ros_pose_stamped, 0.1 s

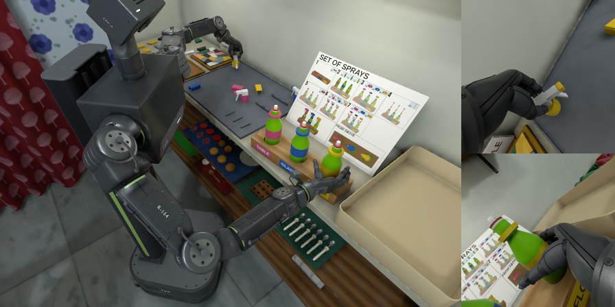R 617 41 924, 20 98 0, 98 -20 0, 81, tips 13 -10 103, 18 89 104, 3 90 105, -11 90 102, -24 88 86. L 164 790 896, 0 0 -100, -93 -37 0, 16, tips 13 -23 104, 21 -51 106, 5 -51 105, -8 -34 52, -17 -33 47. Base. Camera 449 -578 1569, -17 68 -71, 98 20 -4
right_pose: {position: {x: 0.6169, y: 0.0409, z: 0.9241}, orientation: {x: -0.547, y: -0.448, z: -0.547, w: 0.448}}
right_gripper: {position: 0.0806}
right_thumb: {thumb_x: 0.0126, thumb_y: -0.0104, thumb_z: 0.1033}
right_index: {index_x: 0.0177, index_y: 0.0890, index_z: 0.1043}
right_middle: {middle_x: 0.0033, middle_y: 0.0896, middle_z: 0.1053}
right_ring: {ring_x: -0.0105, ring_y: 0.0899, ring_z: 0.1022}
right_little: {little_x: -0.0236, little_y: 0.0879, little_z: 0.0857}
left_pose: {position: {x: 0.1644, y: 0.7901, z: 0.8961}, orientation: {x: -0.827, y: 0.562, z: 0.000, w: 0.000}}
left_gripper: {position: 0.0155}
left_thumb: {thumb_x: 0.0127, thumb_y: -0.0231, thumb_z: 0.1043}
left_index: {index_x: 0.0207, index_y: -0.0511, index_z: 0.1056}
left_middle: {middle_x: 0.0048, middle_y: -0.0514, middle_z: 0.1052}
left_ring: {ring_x: -0.0082, ring_y: -0.0341, ring_z: 0.0521}
left_little: {little_x: -0.0173, little_y: -0.0330, little_z: 0.0470}
base: {forward: 0.0000, left: 0.0000, turn_left: 0.000}

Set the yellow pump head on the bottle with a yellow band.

right_pose: {position: {x: 0.6169, y: 0.0410, z: 0.9239}, orientation: {x: -0.547, y: -0.448, z: -0.547, w: 0.448}}
right_thumb: {thumb_x: 0.0125, thumb_y: -0.0103, thumb_z: 0.1033}
right_index: {index_x: 0.0178, index_y: 0.0890, index_z: 0.1043}
right_ring: {ring_x: -0.0106, ring_y: 0.0899, ring_z: 0.1022}
left_pose: {position: {x: 0.1644, y: 0.7902, z: 0.9120}, orientation: {x: -0.827, y: 0.562, z: 0.000, w: 0.001}}
left_gripper: {position: 0.0007}
left_thumb: {thumb_x: 0.0156, thumb_y: -0.0464, thumb_z: 0.0960}
left_index: {index_x: 0.0182, index_y: -0.0384, index_z: 0.1012}
left_middle: {middle_x: 0.0043, middle_y: -0.0397, middle_z: 0.1001}
left_ring: {ring_x: -0.0082, ring_y: -0.0342, ring_z: 0.0512}
left_little: {little_x: -0.0174, little_y: -0.0330, little_z: 0.0454}
base: {forward: 0.0000, left: 0.0001, turn_left: 0.000}
